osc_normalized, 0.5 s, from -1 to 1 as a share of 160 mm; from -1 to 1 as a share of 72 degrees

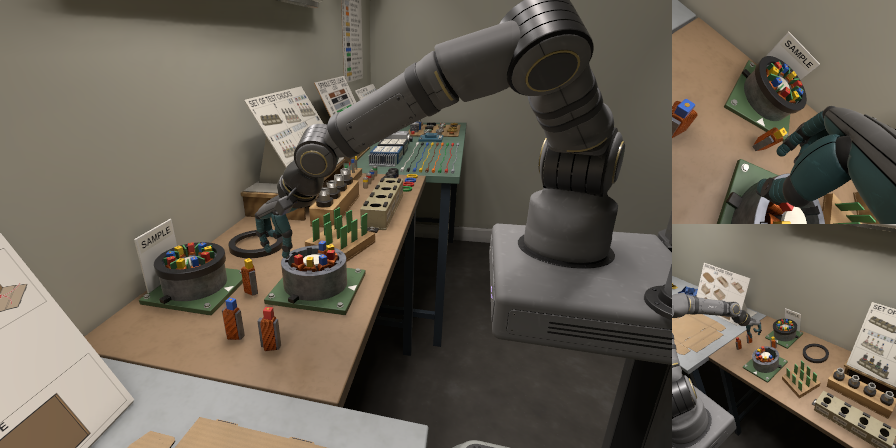R 547 142 952, 0 -2 -100, 94 -33 1, 18, tips 13 18 105, 13 61 106, 6 36 60. Base. Camera 222 745 1274, 30 -87 -38, -95 -31 -5

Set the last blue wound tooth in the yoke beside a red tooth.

[0.221, 0.442, -0.173, 0.001, 0.005, 0.135, 0.55, 0.000, 0.000, 0.000, 0.000, 0.000, 0.000, 0.000, 0.000, 0.000, 0.000, 0.000, 0.000]
